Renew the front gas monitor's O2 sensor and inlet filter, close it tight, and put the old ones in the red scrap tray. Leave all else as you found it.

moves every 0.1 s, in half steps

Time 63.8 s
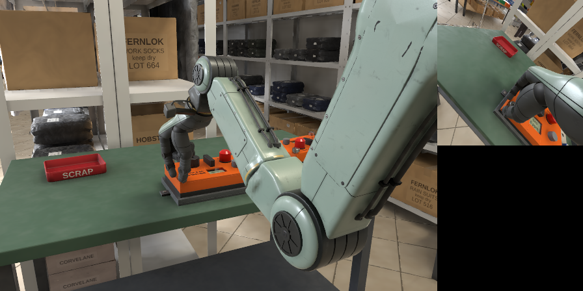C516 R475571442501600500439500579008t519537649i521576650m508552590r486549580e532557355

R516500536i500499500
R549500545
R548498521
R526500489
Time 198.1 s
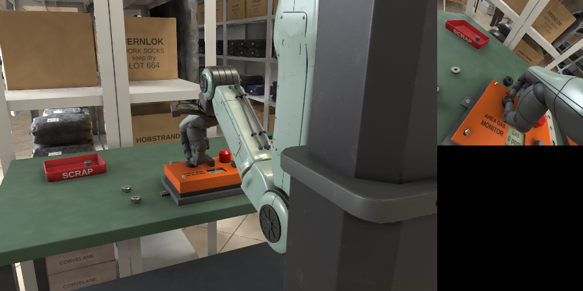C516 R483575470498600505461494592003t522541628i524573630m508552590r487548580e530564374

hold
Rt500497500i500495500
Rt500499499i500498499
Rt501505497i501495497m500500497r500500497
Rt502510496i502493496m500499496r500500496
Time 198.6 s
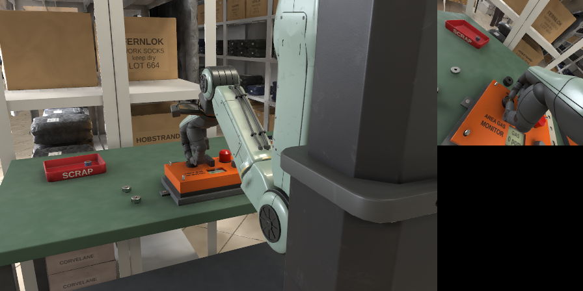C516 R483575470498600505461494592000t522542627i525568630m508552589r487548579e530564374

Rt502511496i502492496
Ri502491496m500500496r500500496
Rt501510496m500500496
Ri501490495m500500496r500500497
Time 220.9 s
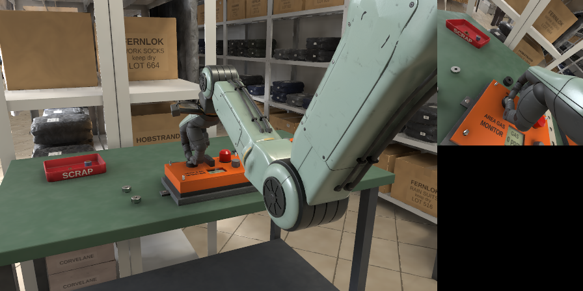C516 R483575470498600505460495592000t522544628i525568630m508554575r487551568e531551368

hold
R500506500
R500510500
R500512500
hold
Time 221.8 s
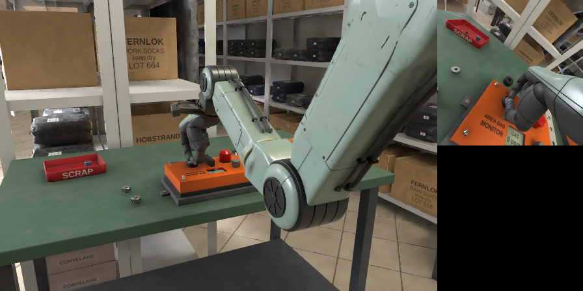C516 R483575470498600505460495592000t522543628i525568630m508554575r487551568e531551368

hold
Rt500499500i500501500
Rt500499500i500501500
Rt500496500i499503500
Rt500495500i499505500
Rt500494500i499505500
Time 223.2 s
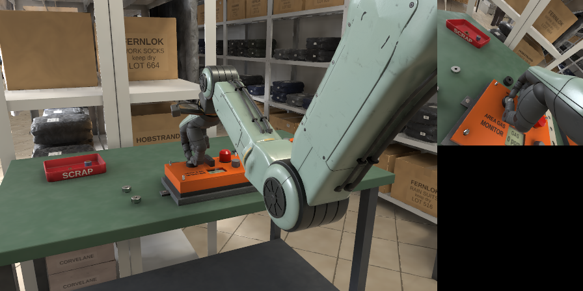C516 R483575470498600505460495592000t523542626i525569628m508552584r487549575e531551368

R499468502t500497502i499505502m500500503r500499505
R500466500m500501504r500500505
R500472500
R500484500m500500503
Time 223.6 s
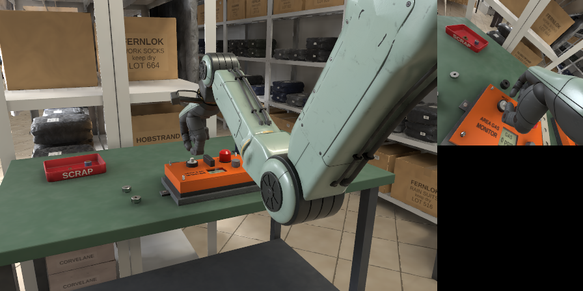C516 R483568470498600505460495592006t523538628i524575630m508553588r487549579e530550370

hold
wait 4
Rt500499502i500501503
Rt500493509i497511512
Rt501476519i496530519
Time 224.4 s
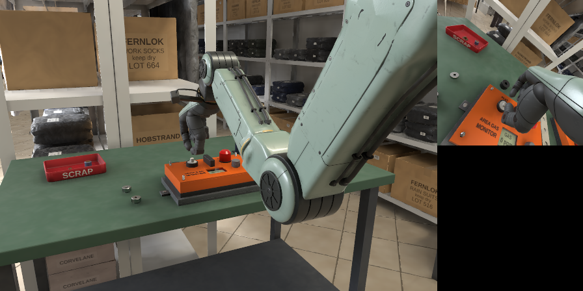C516 R483568470498600505460495592011t522536632i523578636m508552589r487549579e530549370

Rt498459518i497542514
Rt499462509i499535504
Rt498477501i500516499
Rt498490498i500506499
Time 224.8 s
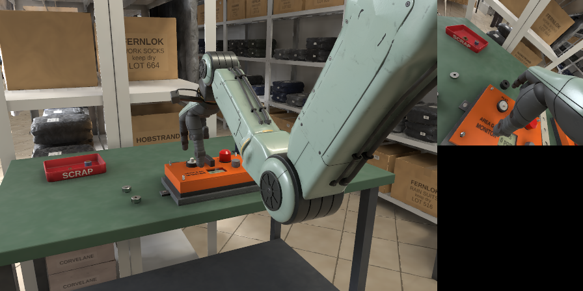C516 R483568470498600505460495592075t521493649i519622649m508552589r487549579e530549370

Rt498494499
Ri500502500
R499496504t499505501i500498501
R495484519t500510501i500495501
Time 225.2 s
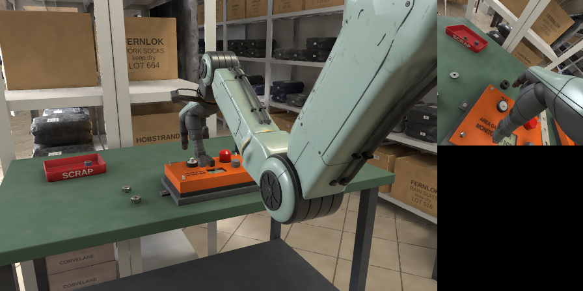C516 R483568471498600505460495592081t519488648i519624649m508552589r487549579e530549370

R487476540498500499500t500512501i500491501
R479484558496498499500i500490500
R477498570t500507500i500490500
R475508574498500499500i500490500
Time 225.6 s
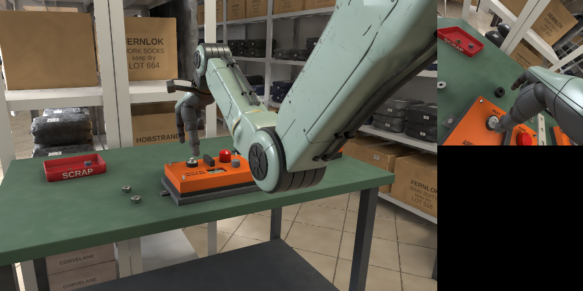C516 R479565483499600502459497591060t519502651i520611650m508552589r487549579e526541382

R474514571498500499500t500502498i500490500
R477522564498498499500t500505499i500490500
R482530551t500508500i500490500
R489538532t500510500i500495500
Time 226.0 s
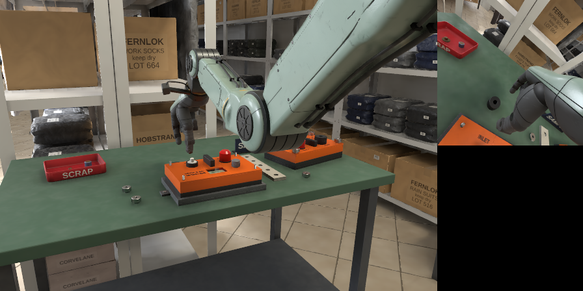C516 R474570497500600500459501591048t519508648i520598650m508552589r487549579e522529393

R494536515502500501500t500511500i500495500
R498520506t500500501i500499500
Rt500502500i500494500m500500499r500500499
Ri500498500m499500500r500500501
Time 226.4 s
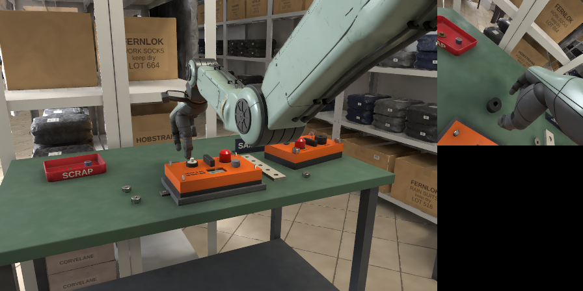C516 R473574499500600500459500591040t519513649i520594650m508553589r487549579e521528394

Rt500506499i500496500
Rt500505500m500500501r500500501
Rt500505500
Rt500504500
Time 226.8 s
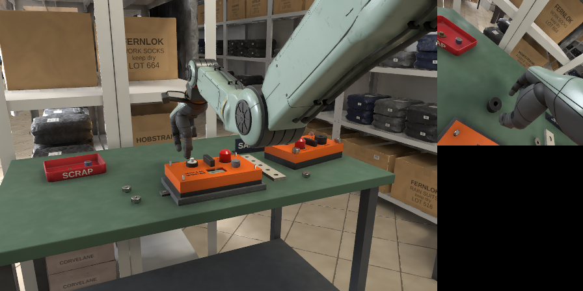C516 R473575499500600500459500591032t519520649i520590650m508552589r487549580e521528394

Ri500496500m500500499r500500499
Rt500499500i499500500m499500500
Rt500501500i500501500m500500501
Ri500501500m500500501
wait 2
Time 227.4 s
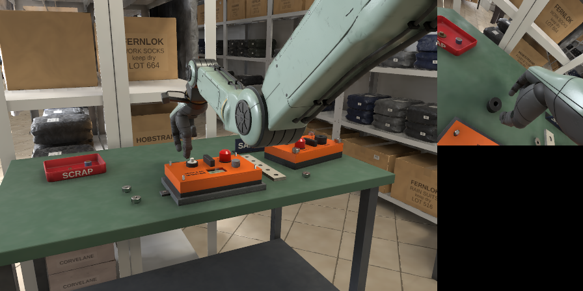C516 R473575499500600500459500591029t519522649i520590650m508552590r487549579e521528394

R482504491
R468512483
R477526487
R493536495
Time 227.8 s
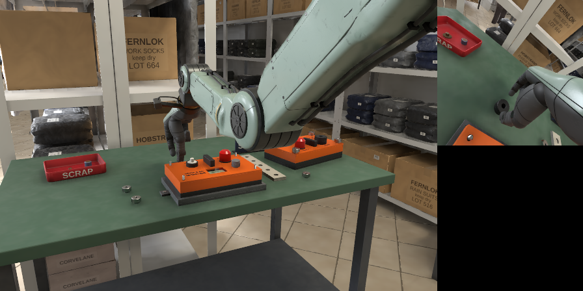C516 R469579496500600500459500591029t519523649i520590650m508552590r487549579e519529392

R500538500
R502532501
R502522501
R501512498
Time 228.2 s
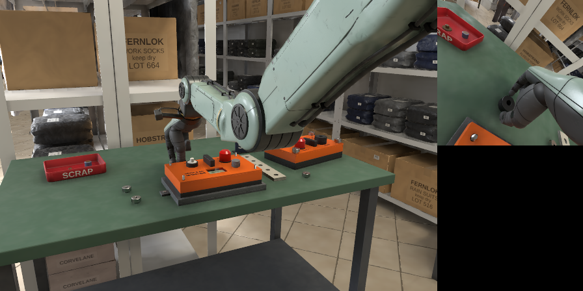C516 R469585496500600500459500591029t519523649i520590650m508552590r487549579e520529392

hold
R500500500
hold
Rt500503500i500497500
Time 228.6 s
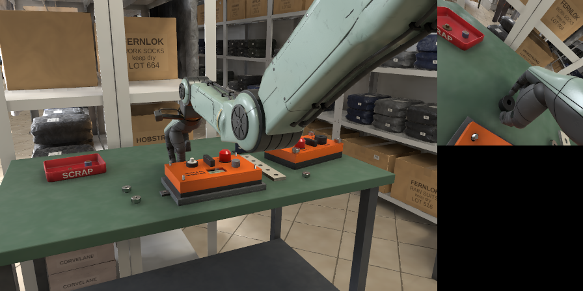C516 R469585496500600500459500591029t519523649i520590650m508552590r487549579e520529392

Rt500505500i500495500
Ri500495500
Rt500504500i500495500
Rt500504500i500495500
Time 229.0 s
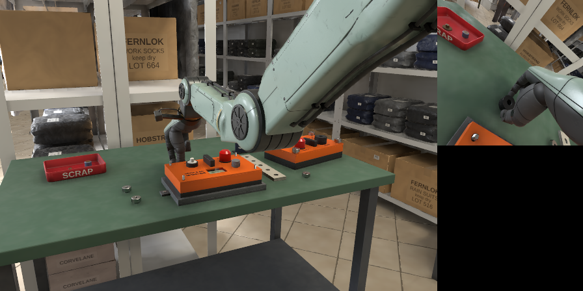C516 R469585496500600500459500591021t520528649i520584650m508552590r487549579e520529392

Ri500495500
Rt500499500i500499500
Rt500508498i501491498m500500498r500500499
Rt501517496i502483495m500499496r500500496
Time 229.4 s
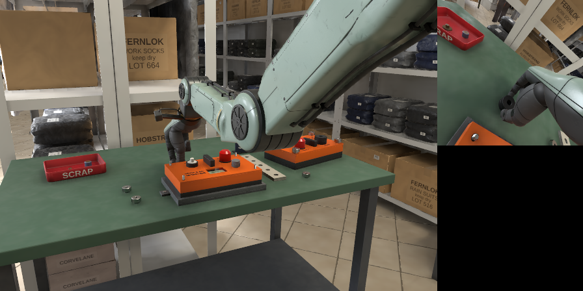C516 R469585496500600500459500591019t519529648i520581650m508552589r487549579e520529392

Rt502523494i503478493
Rm500500496r500500496
Rt502523494i503479494m500500496r500500497
Rm500500496r500500497
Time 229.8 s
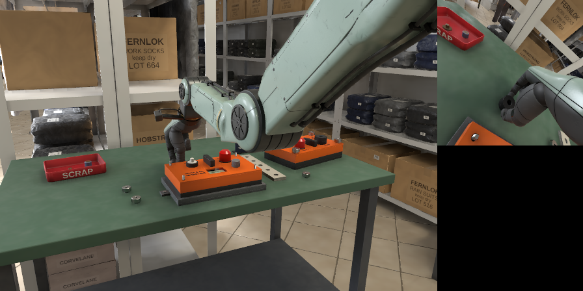C516 R469585496500600500459500591017t519530648i520580649m508552583r487549574e520529392

Rm500500496r500501497
hold
R500496500t503522494m500500496r500501497
R500492500
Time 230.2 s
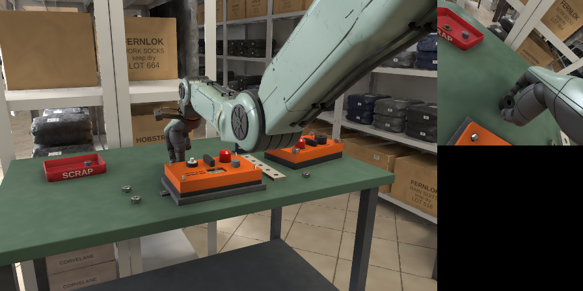C516 R469585496500600500459500591017t519530648i520581650m508552579r487550570e520529392

R500484500m500501497r500501497
R500474500
R502460494498500499500
R508444486m500501499r500501499
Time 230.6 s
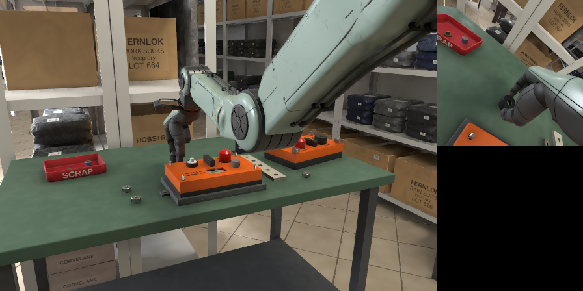C516 R469577495500600500459500591017t520530648i520581650m508553577r487551568e520529392

R516442470
R523448451500502500500
R530456439
R534462430
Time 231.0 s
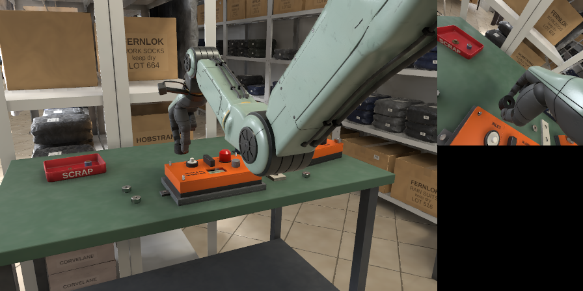C516 R475566484500600501460499591018t520530648i520581650m508554576r487552567e523537385

R538466425
R531476437
R521488457
R515498472496502499500
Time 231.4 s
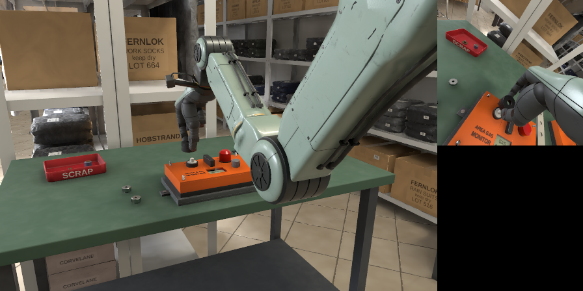C516 R481561472500600501460499592018t520530648i520581650m508554576r487552567e527545376

R513506477
R508508486
hold
hold
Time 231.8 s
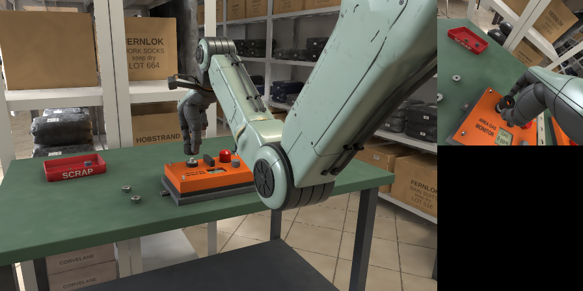C516 R482562469500600500460500592018t520530648i520581650m508554576r487552567e528546374

hold
hold
hold
hold
R500516500
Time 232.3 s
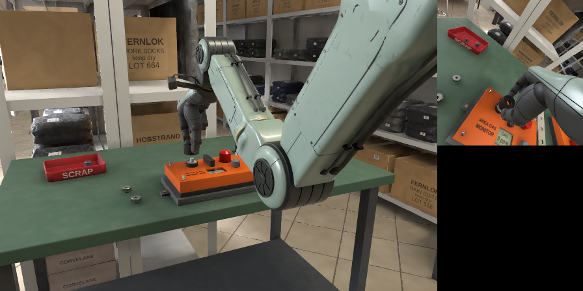C516 R482562470500600500460501592018t520530648i520581650m508554576r487552567e528546374

R499532502
R500532500
R500524500
R500520500
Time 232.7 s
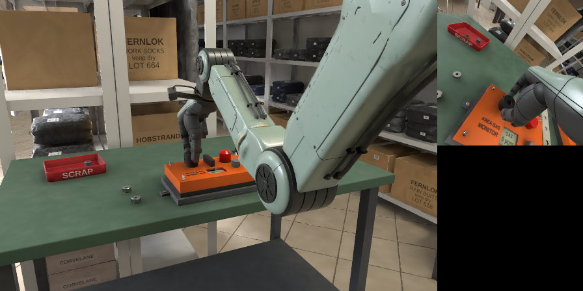C516 R482569470500600499460501592018t520530648i520581650m508554576r487552567e528548372

R500518500502500501500
R500510500
hold
hold
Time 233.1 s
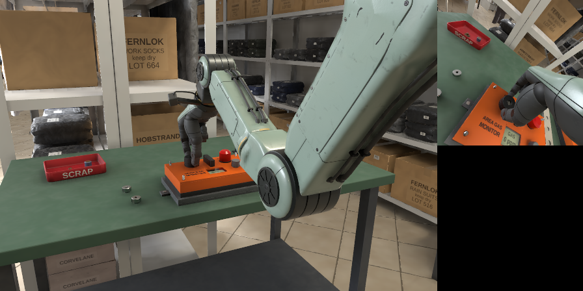C516 R482571470500600500460500592018t520530648i520581650m508554576r487552567e529548371

R500508500t503527492i504474491
R500512500t505542484i507460483m500500501r500500501
R500518500t506547480i509456479
R500524500i509455479m500501500
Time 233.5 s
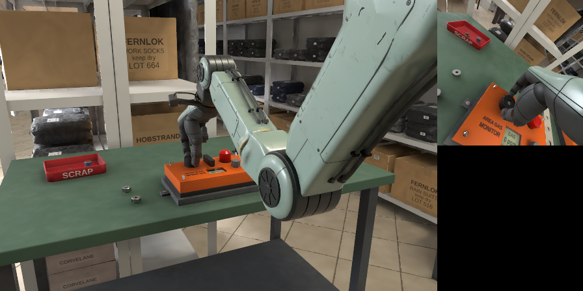C516 R482571470500600501460499592017t519531648i521580649m508554577r487552568e529549371

R500530500
R500534500m500500499r500500499
R500534500
hold
hold
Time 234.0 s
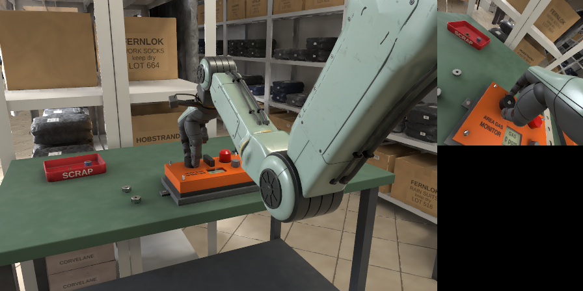C516 R482572470499600502460498592017t519531648i520580649m508554576r487552567e529549371

R499518502
R499506502t504536487i506464486
R499506502t501513497i502487497
Rt499500500i499500500
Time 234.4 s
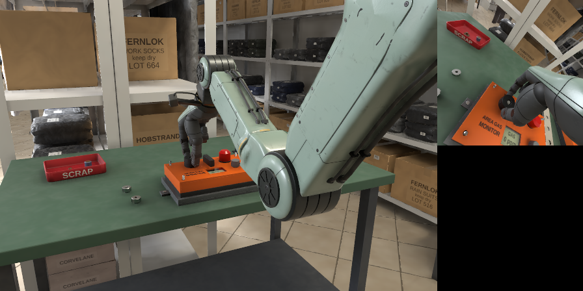C516 R483571470500600500461500592018t520530648i524580650m508554576r487552567e529549371

Rt499500500i497501500
Rt500500499i499501500
Rt500500499i499500500
Rt500498499i499502499
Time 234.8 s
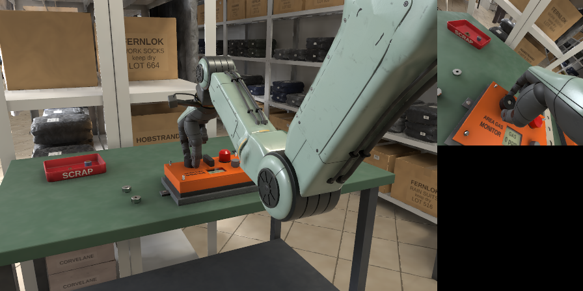C516 R482572470500600500460500592021t519528648i520583650m508554576r487552567e529549371

Rt501493500i499507499m500499504r500499504
Rt501492501i499509500m500499507r500499506
Rt501495501i500506500m500500507r500499506
Rt500499501i500501501m500500507r500499507
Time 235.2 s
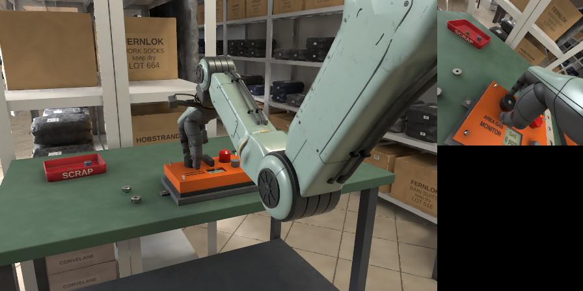C516 R482572470500600500460500592032t519521648i519591650m508553582r487550573e529549371

Rt500501500m500500507r500499506
Rr500498505
Rt500501500i500499500m500500503
hold
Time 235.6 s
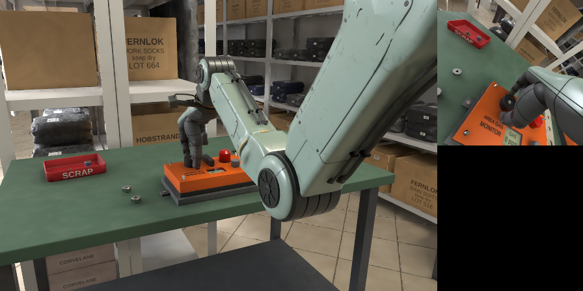C516 R482572470500600500460500592030t520522648i520590650m508553589r487548579e529549371

R500496500i500497500
R500474500t500504500i500494500
R502456501
R509460510500498500500t500504500i500494500
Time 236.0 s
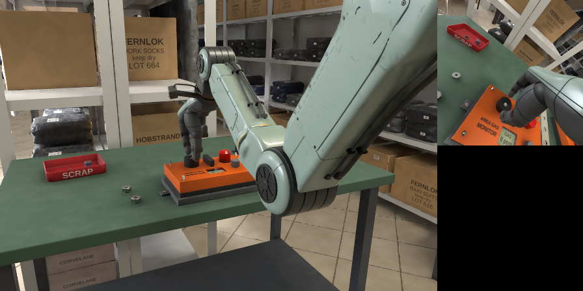C516 R483566470500600500460500592024t520525649i520585650m508553589r487548579e528548372

R520474525t500504500
R536486546498496499500
R547494561499494502500t500504500
R553494568499492502500t500502499i501496499
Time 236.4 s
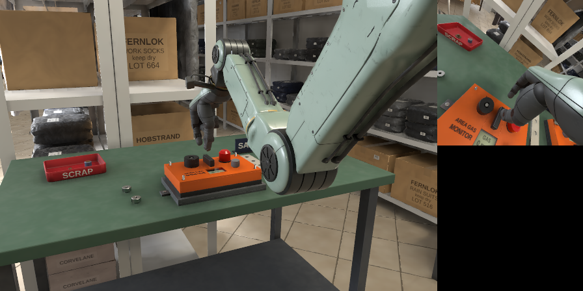C516 R491563481500600500457500590019t520529649i520582650m508553589r487548579e531543380

R555496569500492500500t500509498i501489497m500500498r500501498
R553500568503494499500t500501500i500499500m500500501r500501500
R552510564502494501500t500504500i500497500m500500499r500500499
R551524563502494501500t499497501i499506501m500500501r500500501
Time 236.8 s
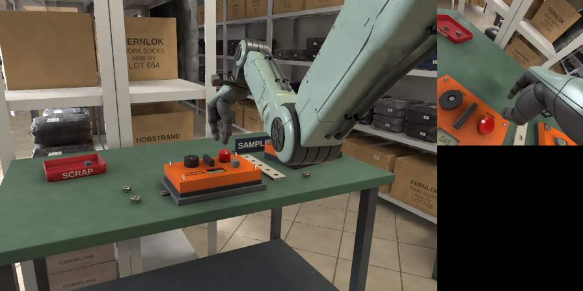C516 R503564496500600499452500588012t520534648i521577649m508553589r487549579e536535391

R549534562502494501500t500498501
R543538554r500500501
R536540544503496499500
R527542534503496499500
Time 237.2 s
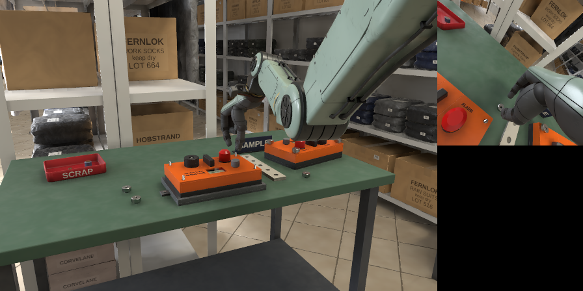C516 R512573508500600499448500585016t520531649i520581650m508553589r487549579e541527399

R518538526
R510524513
hold
hold
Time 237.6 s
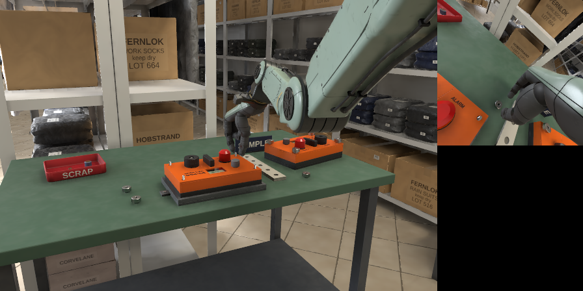C516 R514577510500600500448500585016t520531649i520581650m508553589r487549579e542524402

hold
hold
hold
hold
hold
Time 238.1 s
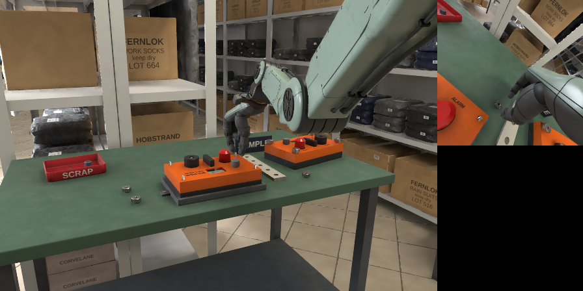C516 R514577510500600500448500585016t520531649i520581650m508553589r487549579e542525401

R490522494500498500500
R480540490
R486540492
R496528499
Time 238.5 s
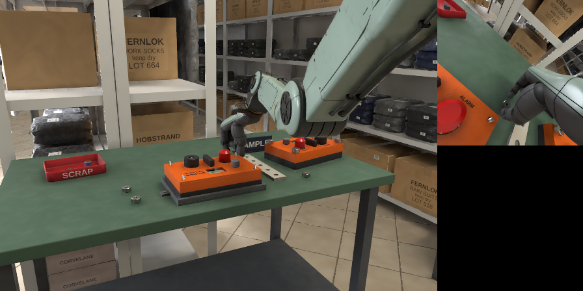C516 R511585509500600500447500585016t520531649i520581650m508553589r487549580e541526400

R502516501
R502508501
hold
hold
Rt500503500
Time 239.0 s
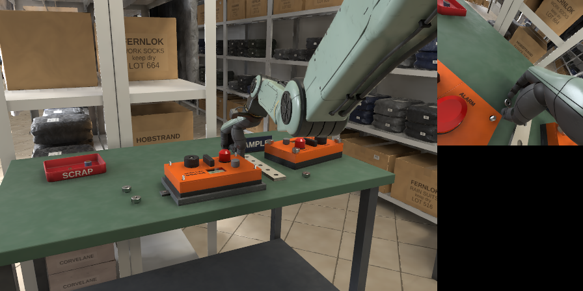C516 R511586509500600500447500585016t520531649i520581650m508553589r487549580e541526400

Rt500506500i500497501
Rt500506500
Rt500505500i501495500
Rt500505500i501493500
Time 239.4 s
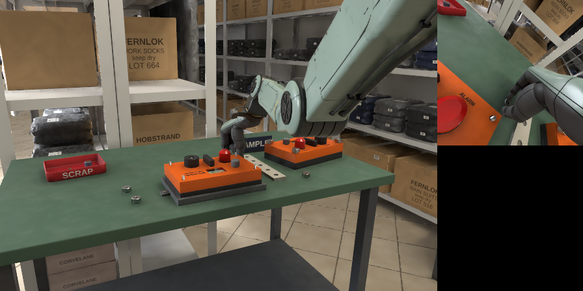C516 R511586509500600500447500585009t520537649i520578651m508553589r487549580e541526400

Rt500505500i501493500
Rt500502499i500497499
Rt500506497i501494497m500500499r500500499
Rt501512496i502489496m500500496r500500496
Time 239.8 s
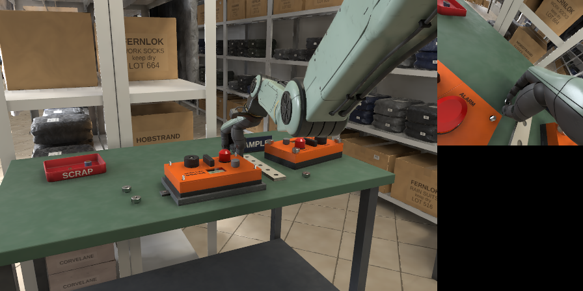C516 R511586509500600500447500585007t520538649i521575650m508553589r487549579e541526400

Rt501513496i502488496
Rm500500496r500500496
Rm500500496r500500497
Rm500500496r500500497
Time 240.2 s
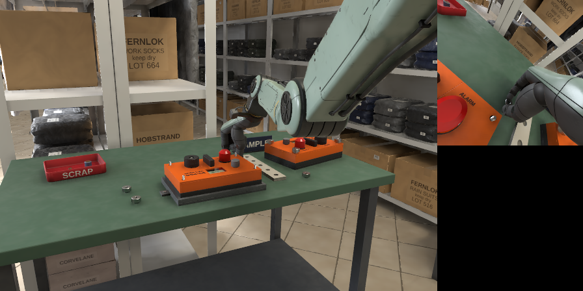C516 R511586509500600500447500585005t520539648i521575650m508553584r487549574e541526400

Rm500500496r500501497
hold
R500498500m500500496r500501497
R500494500
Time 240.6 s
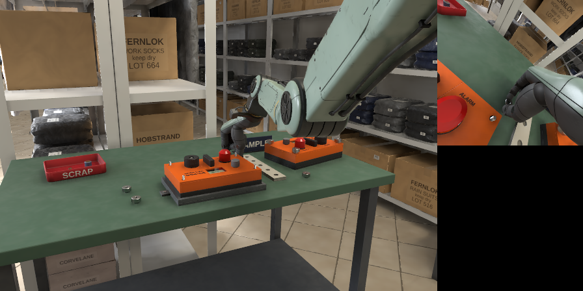C516 R511586509500600500447500585005t520540648i521575650m508553579r487550571e541526400

R500486500m500500497r500501497
R500478500m500501498
R501468498
R500446494r500501499
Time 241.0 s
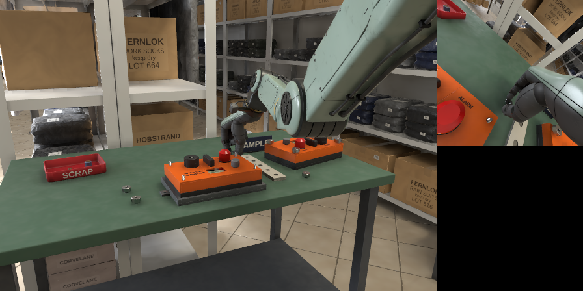C516 R511581509500600500447500585005t520540648i521575650m508554576r487551568e541526400

R503428488498502499500
R505438470498504499500
R508458447500504500500
R509470439499506502500
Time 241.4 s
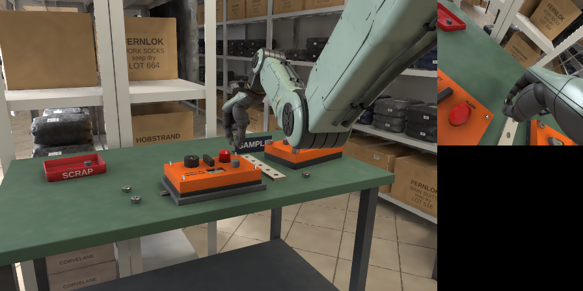C516 R513568502500600501449499586006t520540648i521575650m508554576r487552567e542532395

R507474449
R506482462498504499500
R505494472
R504506480
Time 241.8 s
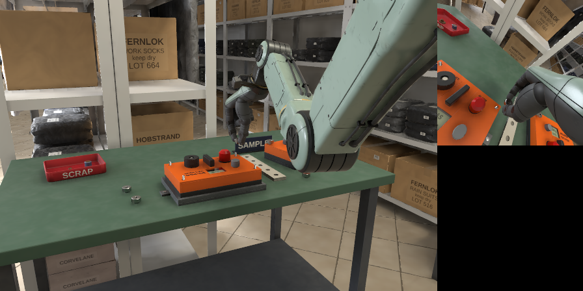C516 R514564493500600501452499588006t520540648i521575650m508554576r487552567e542538389

R502506490
hold
R500500500498500499500
hold
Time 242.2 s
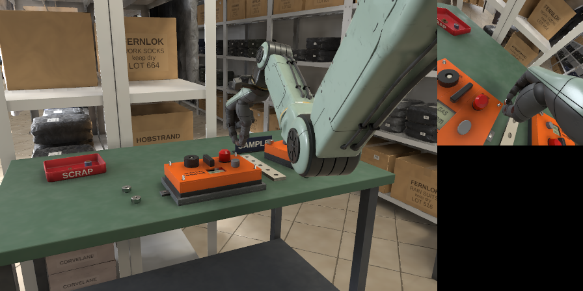C516 R514565492500600500452500588006t520540648i521575650m508554576r487552567e542539388

hold
hold
hold
R491514494
R485526490
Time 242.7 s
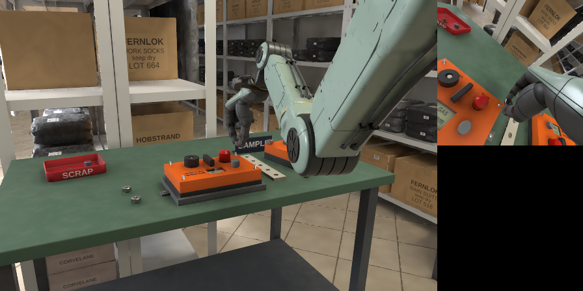C516 R514566491500600500452500588006t520540648i521575650m508554576r487552567e542539387

R488526493
R494516498
R500510500
hold
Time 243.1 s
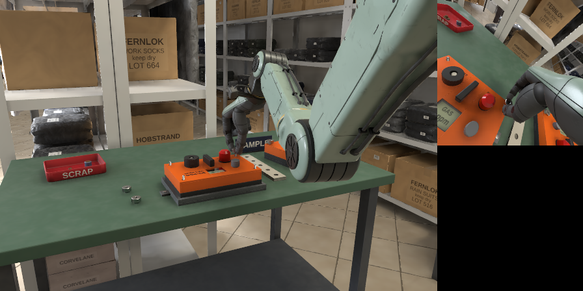C516 R512571490500600500452500588006t520539648i521575650m508554576r487552567e541541386

hold
hold
R500504500
R500510500t502509498i501492498
